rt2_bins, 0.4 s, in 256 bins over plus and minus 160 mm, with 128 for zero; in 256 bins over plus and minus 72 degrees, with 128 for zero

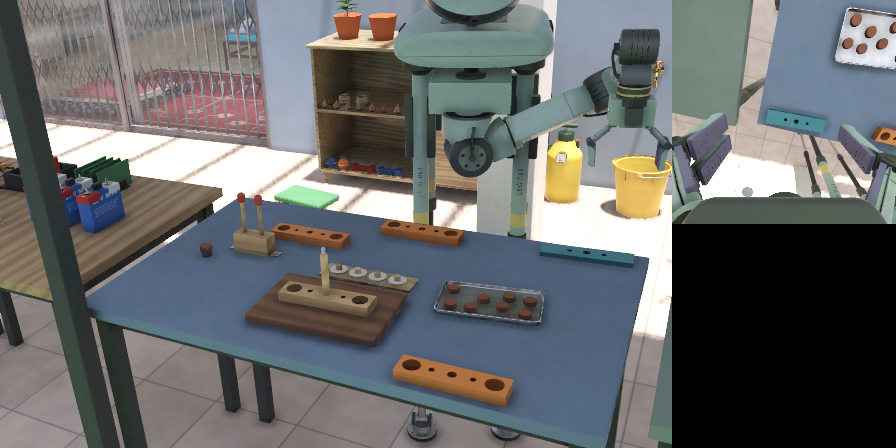R 497 335 274, 0 0 -100, 0 -100 0, 120. Base. Camera 2009 93 826, -88 -22 -42, -22 97 -6

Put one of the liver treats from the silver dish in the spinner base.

0 128 128 128 128 128 128 0 149 140 129
